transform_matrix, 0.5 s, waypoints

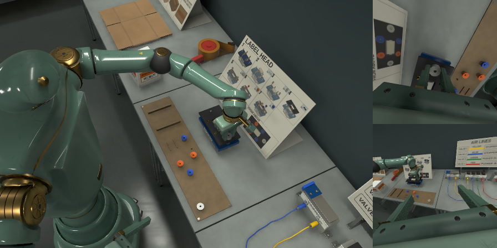R 415 -320 1262, 64 65 -41, 73 -68 6, 110. L 612 168 960, 0 0 -100, -84 -54 0, 24. Base. Camera 473 -530 2000, -2 58 -81, 100 3 0
right matrix: 0.242 0.727 0.642 0.415 0.331 -0.684 0.650 -0.320 0.912 0.056 -0.407 1.262; gripper: 0.110
left matrix: 0.544 -0.839 0.003 0.612 -0.839 -0.544 0.001 0.168 0.001 -0.004 -1.000 0.960; gripper: 0.024
base: 0.000 0.000 0.000

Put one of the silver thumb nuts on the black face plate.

right matrix: 0.242 0.727 0.642 0.416 0.331 -0.684 0.650 -0.321 0.912 0.055 -0.407 1.262
left matrix: -0.531 -0.847 0.004 0.612 -0.847 0.531 -0.003 0.165 0.001 -0.005 -1.000 0.959; gripper: 0.016
